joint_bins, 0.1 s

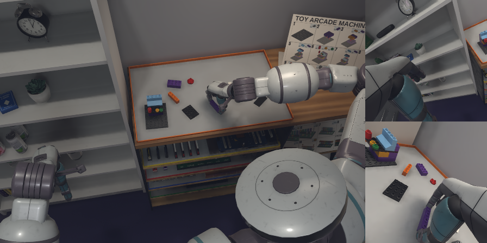R joints 146 58 -110 125 59 -65 71, 710 -191 29, 3 -1 -100, 100 9 3, 35, tips 21 20 153, 21 97 155, 9 54 82. L joints 53 91 21 120 91 -90 31, 561 473 274, 0 0 -100, -100 0 0, 119, tips 21 14 152, 30 -130 154, 6 -130 154. Torso joints 270. Camera 28 340 1183, 49 -26 -83, -47 -88 0

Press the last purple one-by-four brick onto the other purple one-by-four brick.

130 127 130 127 132 128 124 44 128 128 128 128 128 128 128 129 127 128 128 128 128 128 128 128 255 128 128 128 128 128 128 128 128 128 128
